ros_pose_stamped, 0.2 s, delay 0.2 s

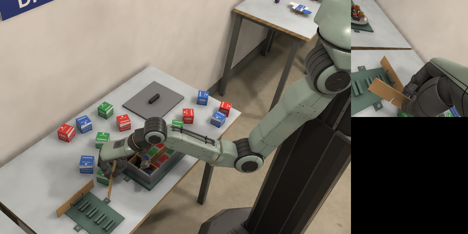R 585 -358 126, 7 -5 -100, 73 -68 8, 0, tips 19 45 148, 30 62 150, 8 63 149, -13 50 69. Base. Camera 987 362 1189, -50 -53 -69, -78 62 9
pose: {position: {x: 0.5854, y: -0.3578, z: 0.1264}, orientation: {x: 0.916, y: 0.399, z: 0.022, w: 0.035}}
gripper: {position: 0.0000}
thumb: {thumb_x: 0.0189, thumb_y: 0.0451, thumb_z: 0.1484}
index: {index_x: 0.0300, index_y: 0.0615, index_z: 0.1498}
middle: {middle_x: 0.0081, middle_y: 0.0631, middle_z: 0.1489}
ring: {ring_x: -0.0133, ring_y: 0.0501, ring_z: 0.0687}
base: {forward: 0.0000, left: 0.0000, turn_left: 0.000}

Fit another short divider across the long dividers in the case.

pose: {position: {x: 0.5280, y: -0.3750, z: 0.1281}, orientation: {x: 0.845, y: 0.534, z: 0.031, w: 0.026}}
thumb: {thumb_x: 0.0212, thumb_y: 0.0586, thumb_z: 0.1437}
index: {index_x: 0.0284, index_y: 0.0545, index_z: 0.1470}
middle: {middle_x: 0.0076, middle_y: 0.0577, middle_z: 0.1464}
ring: {ring_x: -0.0143, ring_y: 0.0520, ring_z: 0.0678}
